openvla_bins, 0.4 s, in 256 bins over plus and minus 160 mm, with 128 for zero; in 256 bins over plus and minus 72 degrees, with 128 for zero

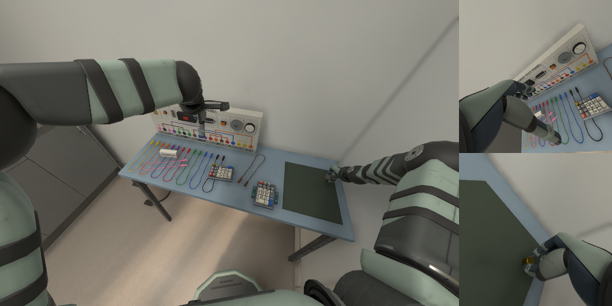R 495 128 761, 0 67 74, 28 -71 65, 5, tips 13 27 104, 13 51 105, 5 36 60, -8 34 53. L -94 -94 529, 0 68 73, 13 73 -68, 81, tips 13 10 103, 18 -89 104, 3 -89 105, -11 -90 102. Base. Camera 684, 0 -68 -73

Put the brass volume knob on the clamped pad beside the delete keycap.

103 118 113 128 128 128 0 128 128 128 128 128 128 128 128 126 128 128 126 128 128 128 128 128 128 255 128 128 128 128 128 128 128 128 128 128 128 128 128 128 128
